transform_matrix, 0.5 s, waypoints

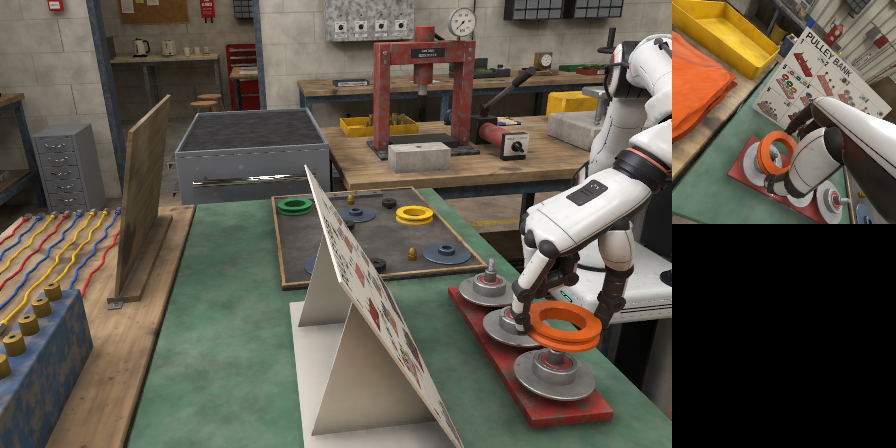R 487 551 126, 0 -1 -100, 100 -4 0, 56, tips 22 14 177, 21 119 178, 9 64 89, -15 61 79, -31 60 72. Base. Camera 854 1091 501, -12 -92 -37, -99 14 -3
matrix: 0.038 0.999 0.001 0.487 0.999 -0.038 -0.014 0.551 -0.014 0.002 -1.000 0.126; gripper: 0.056; thumb: 0.022 0.014 0.177; index: 0.021 0.119 0.178; middle: 0.009 0.064 0.089; ring: -0.015 0.061 0.079; little: -0.031 0.060 0.072
base: 0.000 0.000 0.000

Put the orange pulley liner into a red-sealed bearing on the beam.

matrix: 0.038 0.999 0.003 0.488 0.999 -0.038 -0.007 0.552 -0.006 0.003 -1.000 0.107; gripper: 0.040; thumb: 0.022 0.040 0.174; index: 0.023 0.093 0.175; ring: -0.015 0.062 0.079
